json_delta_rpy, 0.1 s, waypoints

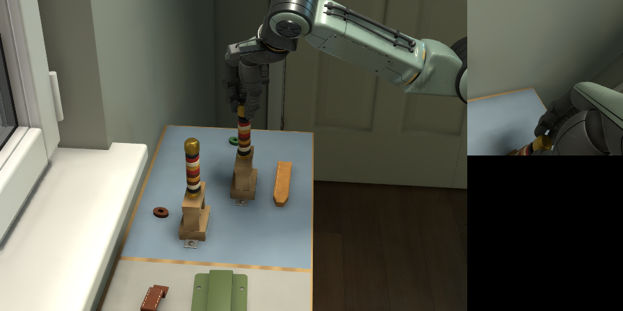R 509 120 188, 0 1 -100, 78 -63 0, 17, tips 19 39 148, 31 74 150, 7 75 149, -14 52 68. Camera 33 1152 813, 37 -76 -54, -90 -43 0

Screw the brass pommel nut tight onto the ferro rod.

{"arm": {"position": {"x": 0.1, "y": 0.1, "z": 0.6}, "rotation": {"roll": -0.4, "pitch": 0.4, "yaw": -10.5}, "thumb": {"thumb_x": 0.0, "thumb_y": -0.8, "thumb_z": 0.0}, "index": {"index_x": 0.0, "index_y": 0.5, "index_z": -0.5}, "middle": {"middle_x": 0.0, "middle_y": 1.0, "middle_z": 0.0}, "ring": {"ring_x": 0.5, "ring_y": -0.5, "ring_z": -0.1}}}
